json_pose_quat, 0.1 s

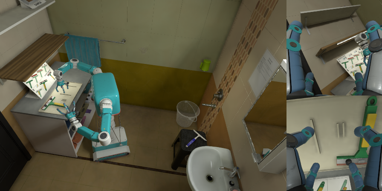R 442 -225 145, -1 6 -100, 96 28 1, 91, tips 0 -52 123, 52 0 123, 0 52 123, -52 0 123. L 366 231 332, 32 -79 52, -95 -26 18, 126, tips 0 73 123, 73 0 123, 0 -73 123, -73 0 123. Base. Camera 105 1469 1541, -25 -69 -68, -96 28 7
{"right": {"position": [0.442, -0.225, 0.145], "rotation": [0.023, -0.598, -0.801, -0.021], "gripper": 0.091, "thumb": [0.000, -0.052, 0.123], "index": [0.052, 0.000, 0.123], "middle": [0.000, 0.052, 0.123], "ring": [-0.052, 0.000, 0.123]}, "left": {"position": [0.366, 0.231, 0.332], "rotation": [0.562, 0.430, -0.230, 0.668], "gripper": 0.126, "thumb": [0.000, 0.073, 0.123], "index": [0.073, 0.000, 0.123], "middle": [0.000, -0.073, 0.123], "ring": [-0.073, 0.000, 0.123]}, "base": [0.000, 0.000, 0.000]}

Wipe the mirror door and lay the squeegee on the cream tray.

{"right": {"position": [0.440, -0.226, 0.146], "rotation": [0.024, -0.597, -0.801, -0.020], "middle": [0.000, 0.053, 0.123]}}
